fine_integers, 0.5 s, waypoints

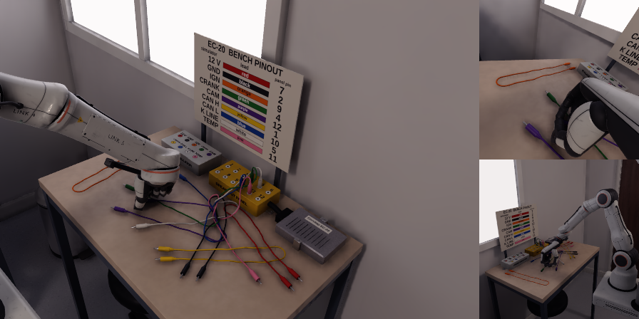R 555 55 1, -20 24 -95, 77 63 0, 0, tips 24 58 155, 27 74 157, 9 62 100, -14 57 89, -30 56 81. Base. Camera 54 -709 778, 64 52 -57, 66 -75 6
55529,5461,70,-12204,-25742,-1882,0,2419,5772,15482,2698,7397,15672,929,6161,10009,-1361,5694,8950,-3004,5565,8055,0,0,0

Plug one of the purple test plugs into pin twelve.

53985,5175,-98,-12195,-25722,-1879,0,2403,5564,15494,2703,7593,15685,932,6165,10095,-1350,5736,9046,-2974,5601,8043,5,2,-2
